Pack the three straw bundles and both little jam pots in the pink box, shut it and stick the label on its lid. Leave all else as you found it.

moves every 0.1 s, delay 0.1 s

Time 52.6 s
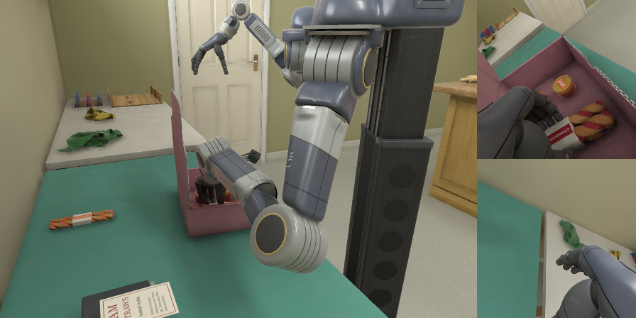C521 R473533570500600500400500501093t515493624i521600625m504601625r488602622l472601604e555535573 L485612460507599509526507404039t515483625i521430626m504430626r488429621l472410609e517574360

R494511492500491501500t500505500i500496500m500495500r500495500l501495502 L501465499t500503500i500497500m500497500r500497500l500497499
R493511492500490501500t500504500m500501500r500497500 L501454497t500504500i500496500m500496500r500495500l500495498
R493511492500490501500t500513501i500493501m500499500r500499500 L503450494500501500500t500507500i500490500m500490500r500491500l500493497
R494511491500491501500t500503500i500498500 L505452485500503500500t500514500i500483500m500484500r500485501l500491496e481484491
R494511491500491501500t500508500i500495500m500495500 L508457475500505500500i500484500m500484500r500484500e488481483
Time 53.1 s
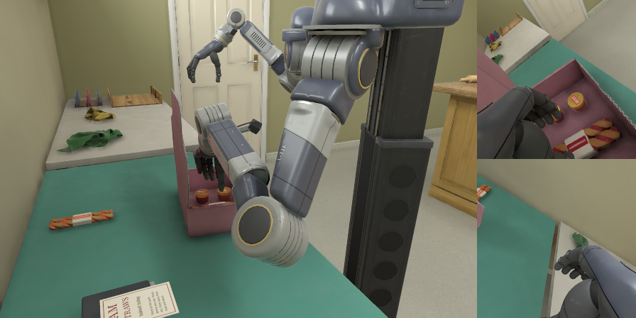C521 R469540566498600499401498483072t515506625i521591626m504594625r488593622l473594607e552540572 L485590458507599509525507403054t515489625i521421626m503421626r488421621l473407608e511571360

R493511491500491501500t500495499i500502499m500499500l500499501 L510463465500506500500t500507499l499493497
R493511491500491501500i500502500 L511469459499507500500
R494511491500491501500i500503500l499500500 L511475455499507500500l499500500
R494512491500491501500l500501500 L510479453499507500500l500502501
R495511491500491501500 L508483451499506500500l500503502
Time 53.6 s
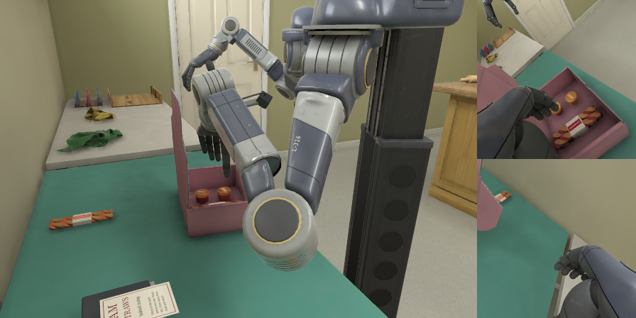C521 R465547561497600499406497466075t515502624i521592626m504592625r488593622l472593608e549545570 L491572437507600507513506401076t515499624i521408626m503408626r488408621l472400605e513562348

R495510491500491501500e496503498 L505486450499504500500l500503502
R495510492500491501500 L501487449499502500500l500504502
R495510492500491501500 L497489448499500501500
R495510492499491501500 L490491449499496501500e530491488
R496510492499491501500 L484492450499492500500e524490489
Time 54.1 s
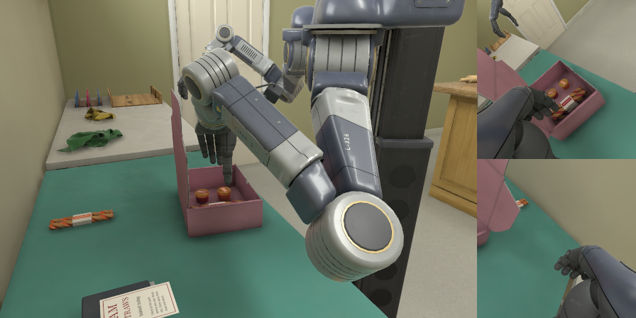C521 R461553557496600498413495450076t515502624i521592626m504592625r488593622l472594607e546548569 L492565410505600506509505401076t515499624i521408626m503408626r488408621l472406607e533559338

R496510492500490501500 L480495454499488500500e519493493
R495511492500490500500 L478498459499484501500
R495512491500491500500 L479501466498483501500
R494512491500491501500 L482503474498483501500
R494512491499491501500 L484505479498482501500
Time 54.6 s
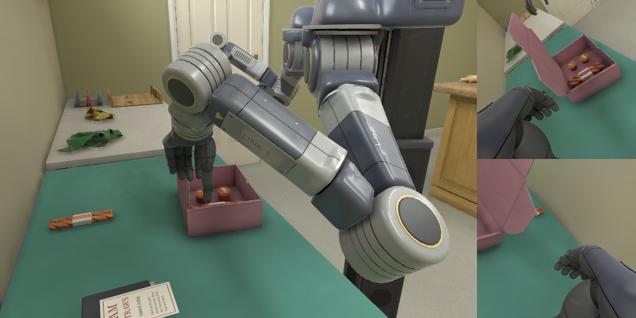C521 R458560552496600496424494435076t515502624i521592626m504592625r488593622l472594607e543550567 L481563387503600505535503406076t515499624i521408626m503408626r488408621l472406607e543556335

R493513490499491501500 L485506482499482501500
R493514489500491501500 L485507483499483500500e508501501
R493514489500491501500 L484507482498483500500
R493514490499491501500 L482508480498483501500
R493514490499491500500 L480508478498483501500
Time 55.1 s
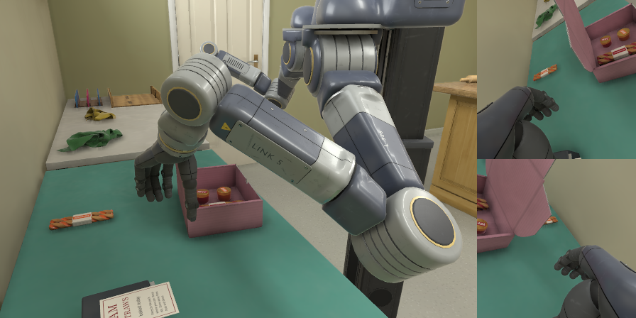C521 R454568547495600494437492423076t515502624i521592626m504592625r488593622l472594607e538553565 L471567377501600503564501423076t515499624i521408626m503408626r488408621l472406607e547557336

R494512491500492500500 L479507477498485501500
R495509493500494501500 L481505479498488501500
R498504496 L489503487499493500500
R500500499500499500500
hold
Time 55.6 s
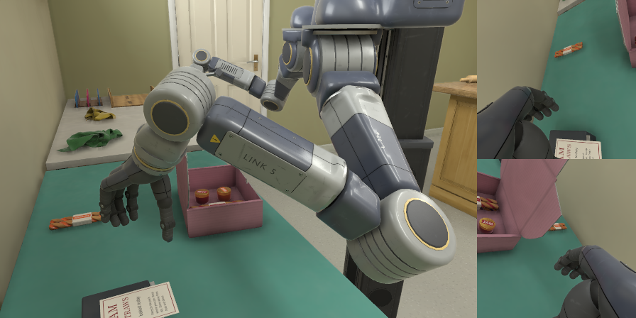C521 R451573543495600493446491416076t515502624i521592626m504592625r488593622l472594607e534555563 L462570367501600501579500439076t515499624i521408626m503408626r488408621l472406607e546557336

hold
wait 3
R502499500 L501500501
hold
hold
hold
